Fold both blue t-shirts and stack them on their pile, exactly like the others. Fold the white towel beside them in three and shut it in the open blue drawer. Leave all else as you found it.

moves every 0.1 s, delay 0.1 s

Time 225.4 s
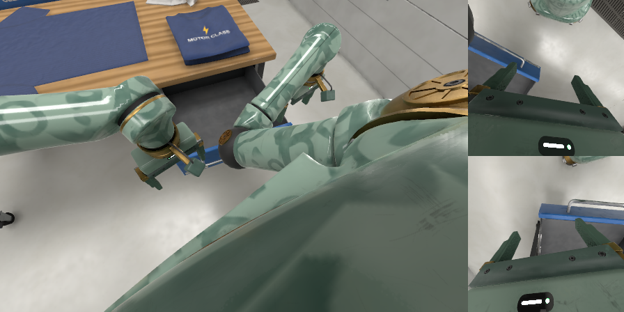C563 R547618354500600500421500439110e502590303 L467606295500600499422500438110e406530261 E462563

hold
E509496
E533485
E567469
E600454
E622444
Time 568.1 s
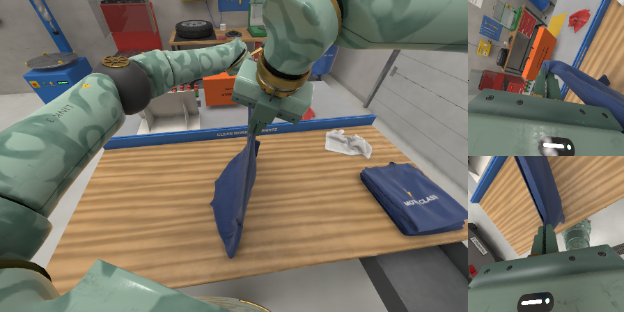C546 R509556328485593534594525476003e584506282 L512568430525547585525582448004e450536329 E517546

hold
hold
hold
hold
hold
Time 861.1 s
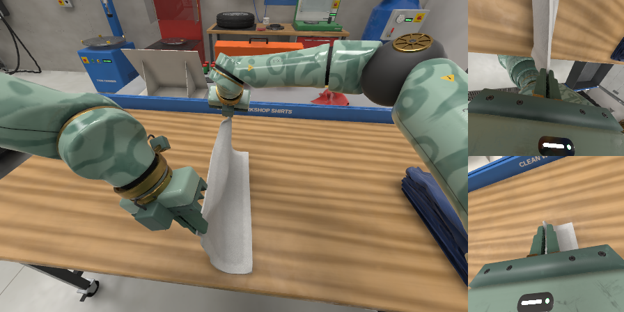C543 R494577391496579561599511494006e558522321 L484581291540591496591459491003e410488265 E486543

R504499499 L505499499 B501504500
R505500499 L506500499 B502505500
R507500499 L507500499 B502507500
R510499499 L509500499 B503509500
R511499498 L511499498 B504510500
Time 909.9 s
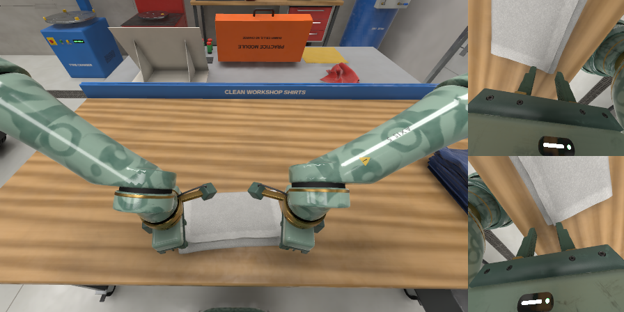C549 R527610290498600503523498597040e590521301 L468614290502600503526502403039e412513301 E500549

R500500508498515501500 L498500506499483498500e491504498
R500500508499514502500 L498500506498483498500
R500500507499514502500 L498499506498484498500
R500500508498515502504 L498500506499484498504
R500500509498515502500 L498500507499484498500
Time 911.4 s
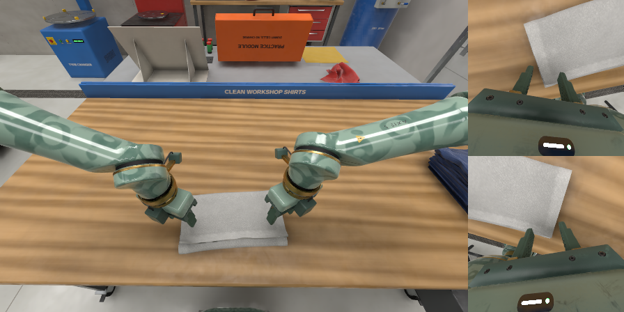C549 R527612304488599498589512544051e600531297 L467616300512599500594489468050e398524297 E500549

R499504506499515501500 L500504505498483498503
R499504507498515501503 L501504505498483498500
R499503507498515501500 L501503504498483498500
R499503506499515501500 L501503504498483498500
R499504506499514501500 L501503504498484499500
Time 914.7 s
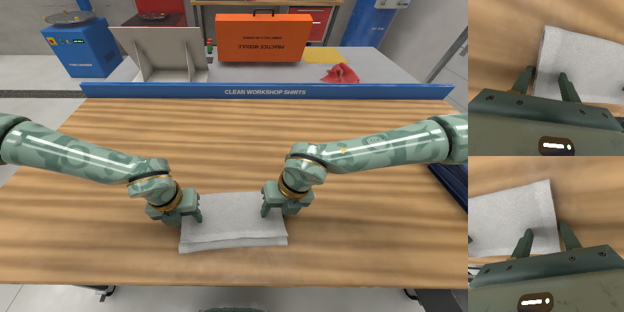C549 R526623309485599499598515509054e600541298 L468627303515599501598485508053e396536297 E500549

R500501500 L500502499
R500501500
R500501500
R500501499
R500501499 L500503499
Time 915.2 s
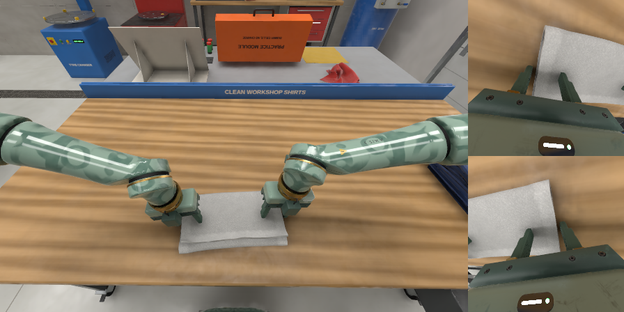C549 R526624309485599499598515509054e600541298 L467627303515599502598485508053e396536297 E500549

hold
R500500500
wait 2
R500500500
R500501500
R500502500 L500502499
hold
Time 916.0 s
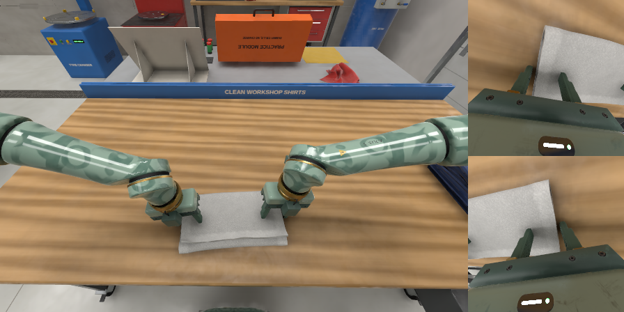C549 R526624309485599499598515509054e600542298 L468627303515599502599485508053e396536297 E500549

hold
R500501499
R500502500 L500503499
hold
hold
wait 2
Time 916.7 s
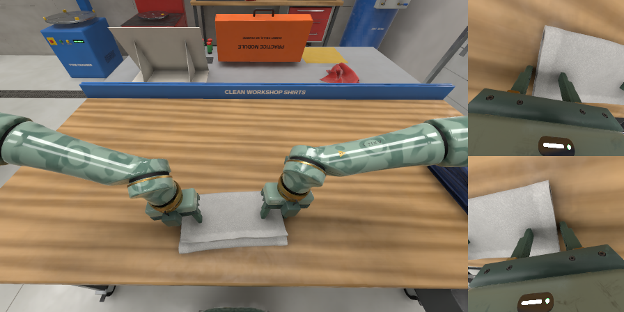C549 R526625309485599499598515509054e600542298 L467627303515599502599485508053e396536297 E500549

R500502499
hold
L500502499
hold
hold
R500502500 L500503500
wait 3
R499502500500500501494 L500503499500500499495
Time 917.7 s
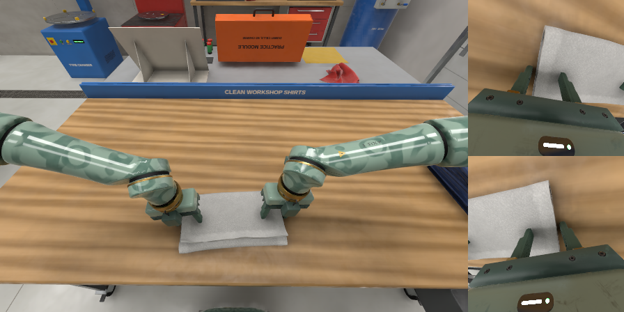C549 R526625309485599499598515509054e600542298 L468627303515599501599485508053e396536297 E500549

R498502499 L501502500
R498502499499500502492 L503502500500500498490
R498502499499500502500 L503502500500500497500
R498502500500500502494 L502502500500500497492
R497502499500500502500 L503502500500500498500
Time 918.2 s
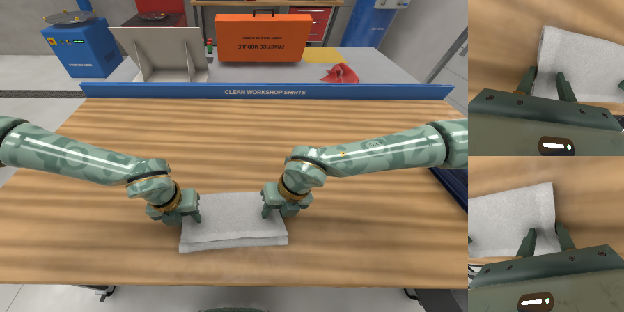C549 R525625309481598499598519509035e601543297 L468627303519598502598481508035e395537297 E500549

R498502500499500502494 L503502500501500498494
R498502500499500502500 L503502500501500498500
R498502500500501502493 L503502500500500498493
R498502499500500502500 L503503500500500498500
R498502499500500502493 L502502500500500498494
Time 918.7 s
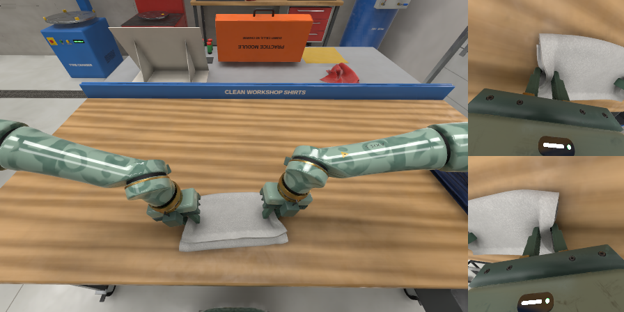C549 R524625309477597498597523509023e602544297 L470627303523597502597477508022e394539296 E500549

R497502500500500502500 L503502500500500497500
R498503500499500502492 L503503500500500498492
R498503500499500502500 L503503500500500498500
R498502500500501502493 L502503500500500498494
R497502499500501502500 L502503500500500498500
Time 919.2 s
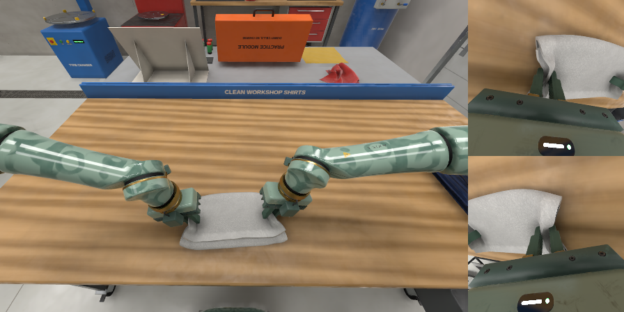C549 R522625309472596498596528509013e603545296 L471627303527596503596472508009e393540295 E500549

R498503499500500502493 L502503500500500498495
R498503500499500502494 L503502500500500498495
R498502500499500501494 L503502500
L502503500
hold
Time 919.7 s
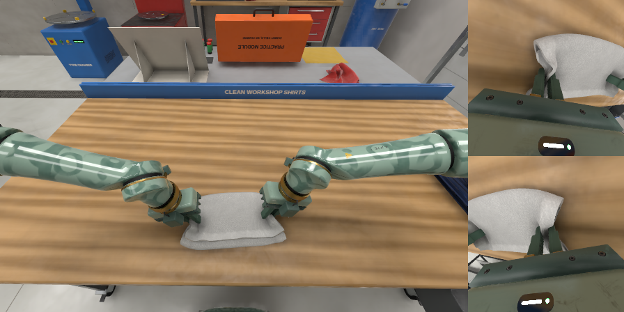C549 R521624309469595497595531508012e604546295 L472627303530595503595470508008e392541294 E500549

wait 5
R499497500 L501497500
R499491499 L501492500500499499500
R500488499 L501489501
R501486499 L500487500
R501484499500501500500 L500485500
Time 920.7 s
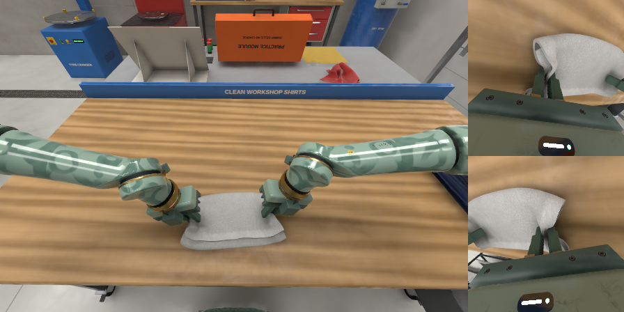C549 R521621308469595497595531509011e604545295 L473624303531595503595469508008e391540293 E500549

R500482499500502500500 L500483501500502500500
R500482499500502500500 L499482501
R500482499500502500500 L499482501499502500500
R500482498500502500500 L500482501499502500500
R501483498500502500500 L500483501500502500500
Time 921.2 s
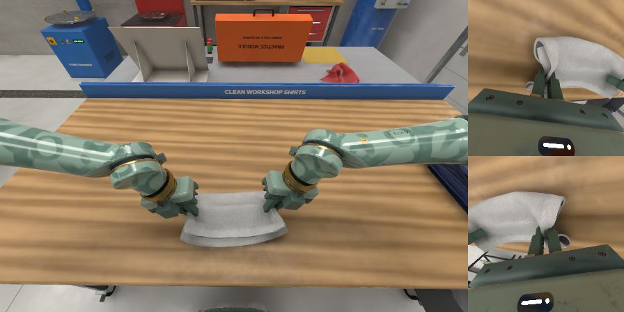C549 R522612308469595498595531506010e606540294 L472615304531595502595469506008e389534292 E500549

R501489499 L500489500
L500496500500501500500
hold
hold
R500500499
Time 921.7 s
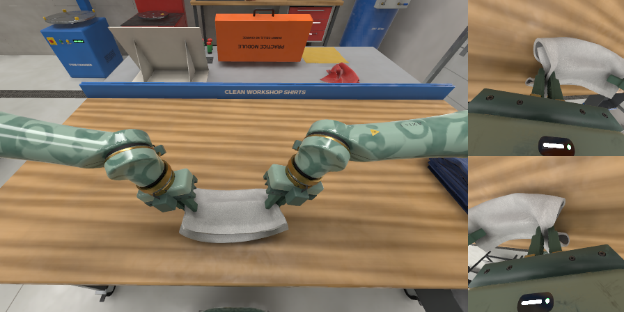C549 R522607307469595499595531504010e607538293 L472611304531595501595469504008e389531291 E500549

hold
hold
hold
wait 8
R500493502500501500500 L500493502e501492500
R500486505500502500500 L500486506500501500500
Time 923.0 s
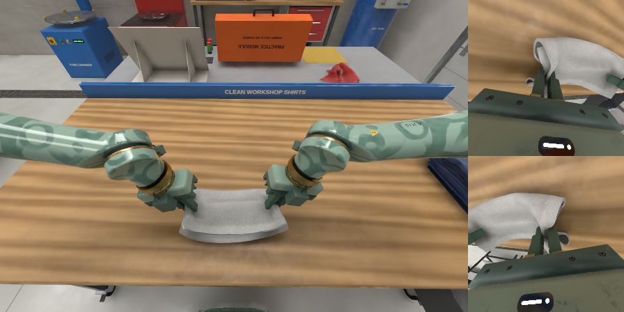C549 R522607307469595499595531504010e607538293 L472611304531595501595469504008e389531291 E500549

R501483506500502500500 L500483507
R501483505500502500500 L500483507500501500500
R500483505500502500500 L500483507500502500500
R500485504 L500484507
R501491503500501499500 L500490504
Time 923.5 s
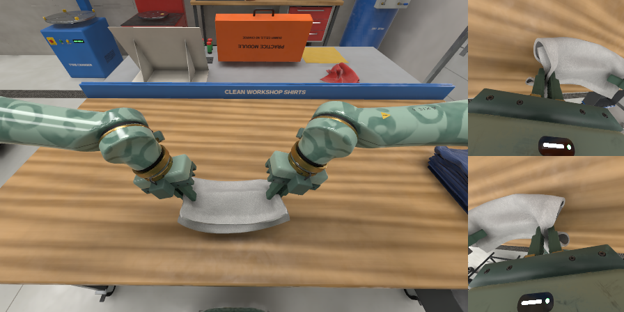C549 R522599310469595500595531501010e608534292 L472602308531595500595469501008e389526291 E500549

hold
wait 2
R500499499
hold
hold
B498498500
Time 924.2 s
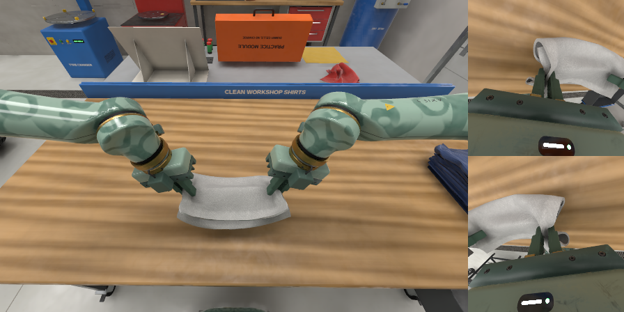C549 R522597311469595500595531500010e607532292 L472600309531595500595469501008e389525290 E500549

B492495500
L500499499 B485490501
B478486501
B472482501
B467478501
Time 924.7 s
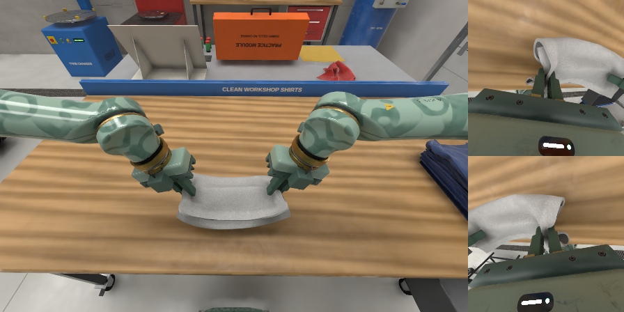C549 R522597311469595500595531500010e607532294 L472600309531595500595469501008e388525292 E500549

B462475501
B458473501
B455470501
B452468501
B451468502
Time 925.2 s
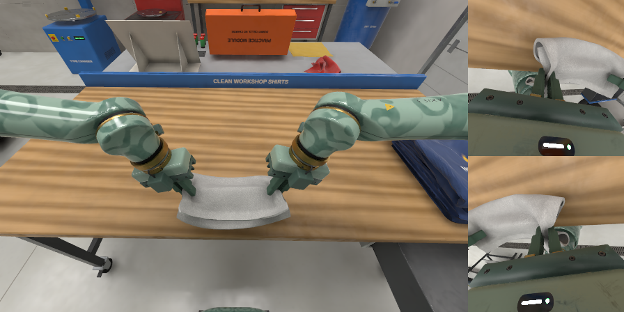C549 R522597311469595500595531500010e606532295 L472600309531595500595469501008e387525293 E500549

B451468502
B451468501
B453469501
B456471501
B459473501
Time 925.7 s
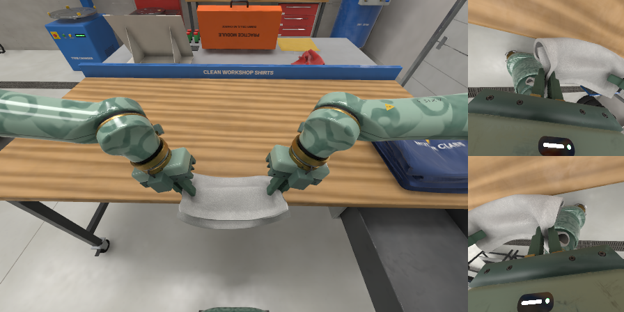C549 R522597311469595500595531500010e606532295 L472600309531595500595469501008e387525293 E500549

B463476501
B468479501
B474483501
B480487501
B487492501
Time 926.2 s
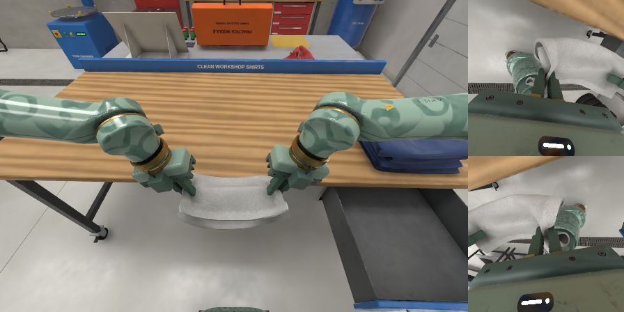C549 R522597311469595500595531500010e606532294 L472600309531595500595469501008e388525292 E500549

B494496500
B498497500
B499494500
B499489500
B497484500
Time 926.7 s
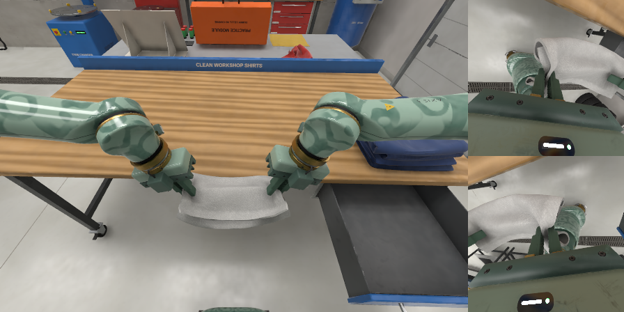C549 R522597311470595500595530500010e607532292 L472600309531595500595469501008e389525290 E500549

B496479500
B495474500
B495469501
B494464501
B493460500
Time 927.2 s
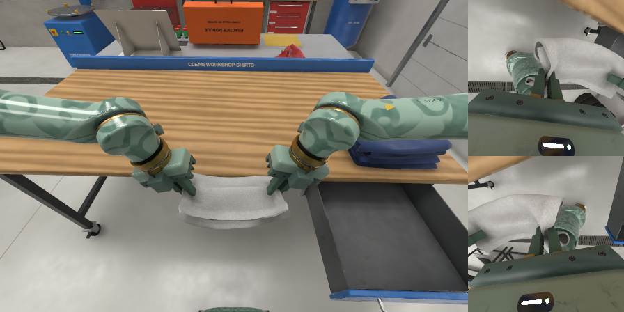C549 R522597311470595500595530500010e606532293 L472600309531595500595469501008e387525291 E500549

B492457500
B492454501
B492450501
B491447501
B490446500
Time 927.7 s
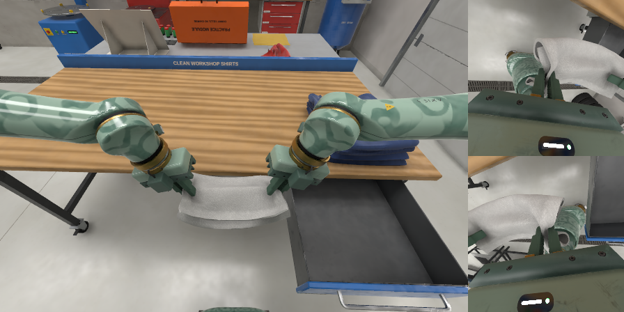C549 R522597311470595500595530500010e605532293 L472600309531595500595469501008e386525291 E500549

B490444500
B490443501
B490442501
B490442501
B490442501
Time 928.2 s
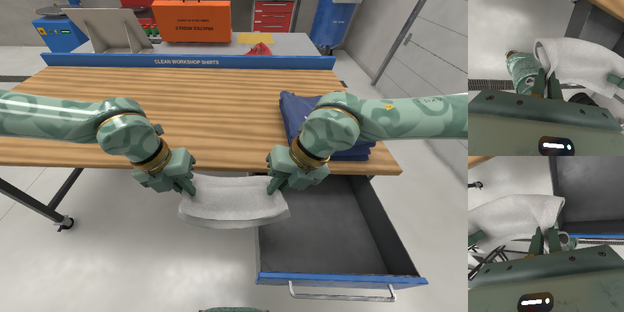C549 R522597311469595500595531500010e604532293 L472600309531595500595469501008e386525291 E500549

B490443500
B490444500
B491446501
B491448501
B491450500
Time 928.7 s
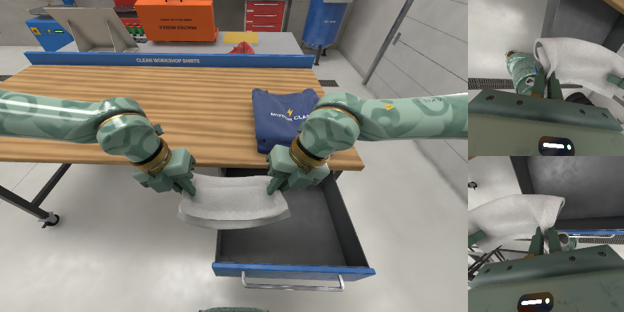C549 R522597311469595500595531500010e604532293 L472600309531595500595469501008e386525291 E500549

B492453500
B493457501
B493461501
B494465500
B495470500
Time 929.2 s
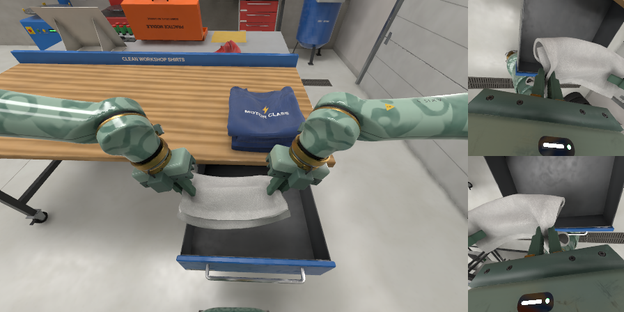C549 R522597311469595500595531500010e605532293 L472600309531595500595469501008e387525291 E500549

B495474500
B496479500
B497484500
B498489500
hold
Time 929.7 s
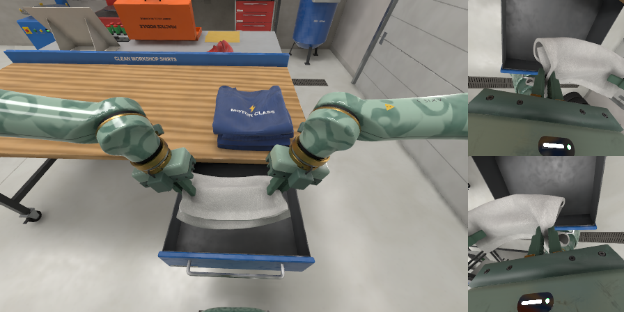C549 R522597311469595500595531500010e607532293 L472600309531595500595469501008e388525291 E500549

hold
hold
hold
hold
hold
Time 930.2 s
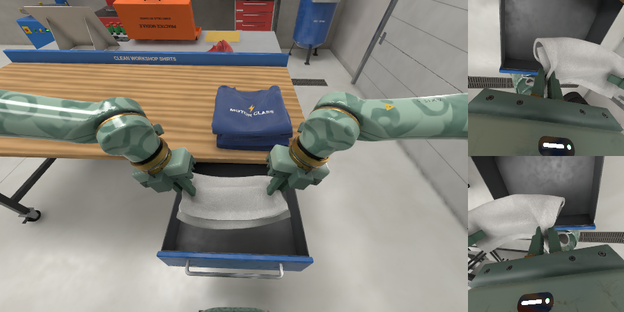C549 R522597311469595500595531500010e607532292 L472600309531595500595469501008e389525290 E500549

hold
R500501500 L500501500
R502510503500500498500 L501510504500500502500
R503520507500501497500 L503520508500501503500
R503525509500502496500 L503524510500502504500
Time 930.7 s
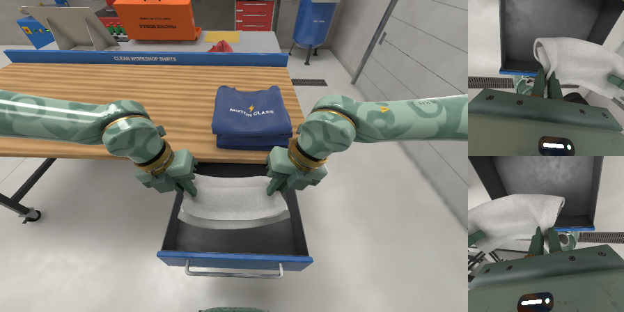C549 R522600312471596500596529500010e607533293 L473603310529596500596471500008e390526292 E500549

R503524510500501496500 L503524510500501504500
R504524509501501496500 L503523510501501504500
R504524508501501496500 L503524510501501504500
R503525506500501496500 L502525507500501504500
R502525503500500496500 L501525504500500504500
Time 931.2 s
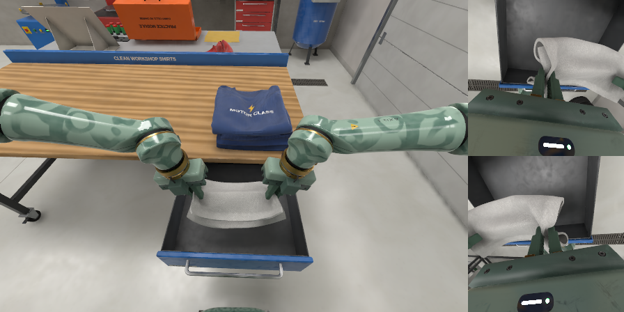C549 R524614317478597500597522498010e603539296 L474617316522597499597478498007e398531298 E500549

R501525502500500496500 L500525502501500504500
R501524502501500495500 L500525502501500504500
R500524502501500495500 L501524502500500504500e514510507
R501525502500500496500 L500524502500499504500e516509507
R501525502500500496500 L500525502501500504500
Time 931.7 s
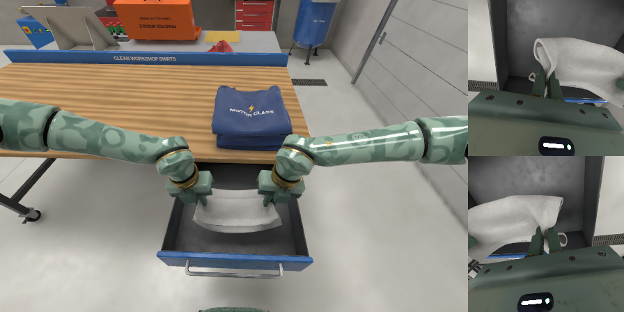C549 R524628319486599500599514497011e597545299 L475631317515599499599485497007e405538302 E500549

R501525501500500496500 L501525502501500504500
R501525500500500497500 L500526501500500503500
R501526500501500498500e491512502 L499526501500500502500
R500526499 L500526500500500502500
R500526499500500499500 L500526499
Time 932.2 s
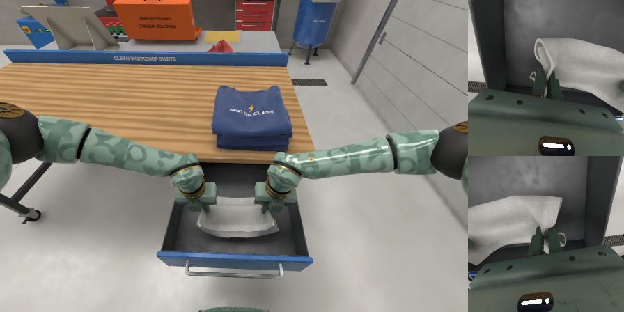C549 R525642320491600500600509498011e591552301 L475645318510599499599490497007e412546304 E500549

R501526499500500498500 L500526499501500502500
R501526500 L499526500
R500526500 L499527500
R500525499500500499500 L499525500500500501500
R500515499 L500515500
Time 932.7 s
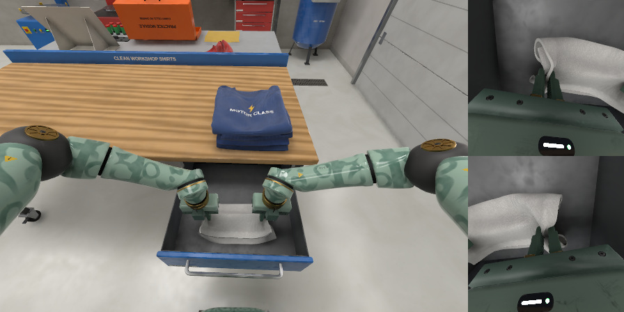C549 R525657320492600500600508497011e586561300 L475660318508600500600492497007e417557304 E500549

hold
hold
hold
hold
R501500500
R501502500 L499502499500500501500
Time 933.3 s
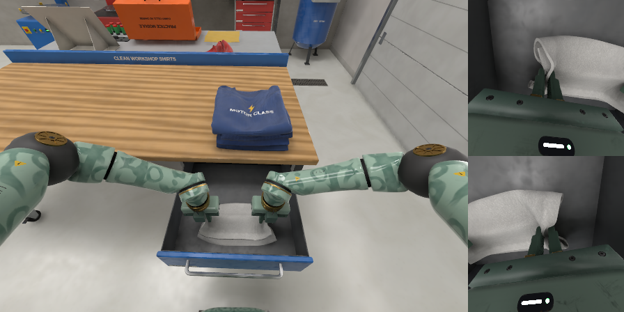C549 R525659319493600500600507498011e585564300 L475663318508600500600492497007e418560303 E500549

R500504500501500499500 L499504499
R500505500 L499505500
R501505499 L499505500
R501505499 L500505500500499501500
R501506499 L500505500
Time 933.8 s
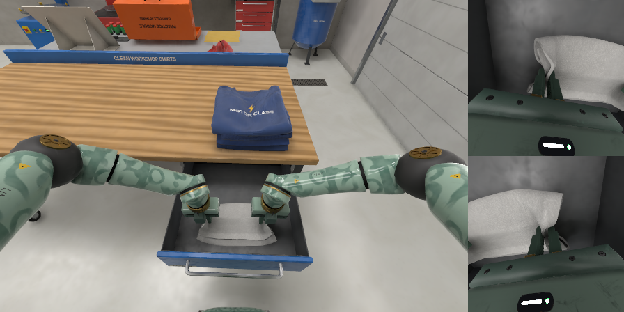C549 R525662320493600501600507498011e584565300 L475665318507600500600493497007e419561303 E500549

R501506500500500499500 L499505500
R501505500 L499505500501500501500
R501505500 L499505499
R501506500500501499500 L499506499500500501500
R500498499500500500500 L500498500
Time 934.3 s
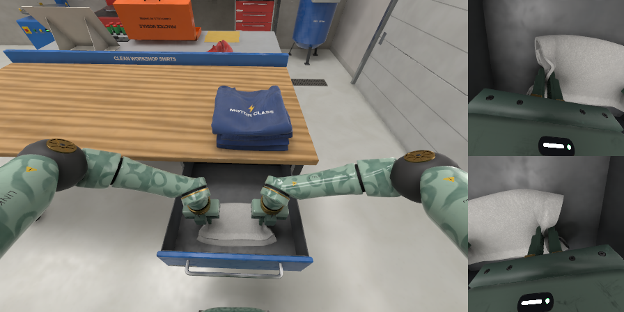C549 R525665320494600500600506498011e583567299 L474668318506600500600494498007e420563303 E500549

R500496499500500500500
hold
hold
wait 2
R502500500500500498510 L497499500500500502504
R504499500500500497500 L495499500500501503514
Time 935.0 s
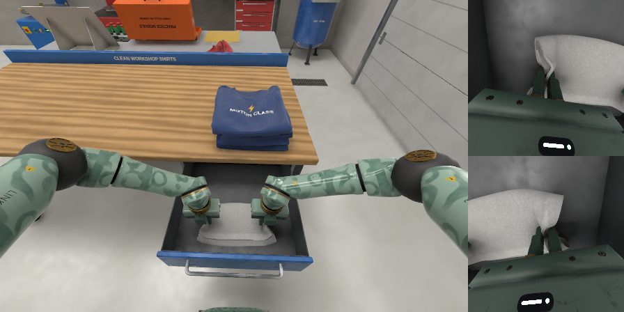C549 R525664320494600500600506497011e583567299 L475667318506600500600494498007e420563303 E500549

R505498500500500496500 L495499500500501504500
R505498500500500496511 L496498499500500503510
R505498499500500497500 L495498500500500503500
R504498499500500497510 L495499500500500503511
R505499499500500497500 L495499500501500503500
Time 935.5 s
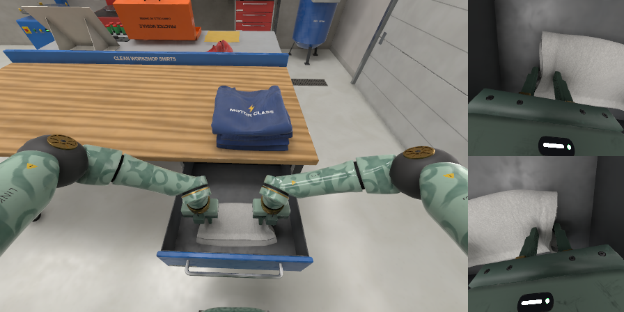C549 R528663320500600500600500497041e582566300 L472667318500600500600500497042e421561304 E500549

R504499500500500497510 L495498499501500503510
R504498500500500497500 L495498499500500503500
R504498500500500497500 L496498500500500503500e500501500
R503499499
hold
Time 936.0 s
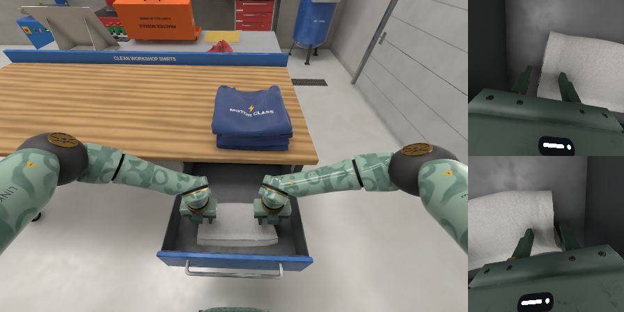C549 R530663320506600500600494497052e581564301 L469666318494600501600506497052e422560304 E500549

R501499500
hold
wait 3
R500491499500500501500 L499490500500500499500
R499482499499500503500 L499481500499500497500
R499477500499499504500 L500477499499500496500
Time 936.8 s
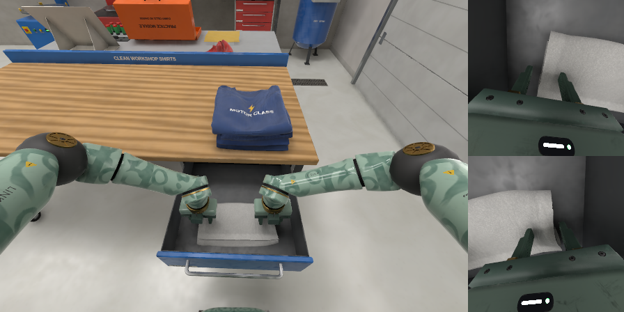C549 R530661319505600500600495497052e582563301 L469664318495600501600505497052e421560304 E500549

R500477500500500504500 L500478499500500496500
R502477499500500504500 L498477499500500497500
R505476498500500504500 L495475498500500497500
R506475498500500504500 L495475498500500496500
R505475498500500503500 L495475498499500496500
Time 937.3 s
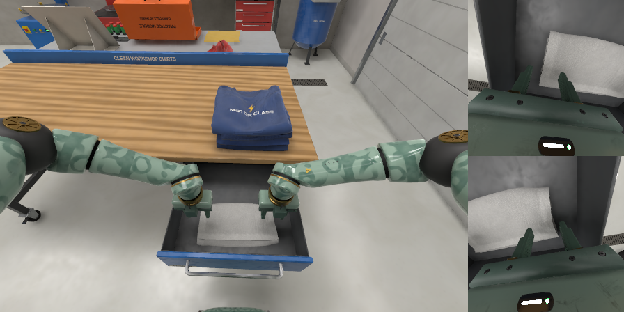C549 R531649319498600500600502498052e591556300 L468652318502600500600498497052e412551303 E500549

R505475498500500503500 L495475498499500496500
R507476498500500504500 L493475498500501496500
R513475496500500505500 L487475496500502496500
R518475494500499505500 L480475495500503495503
R521475493500498505500e529482481 L477475494500504495500e469482481
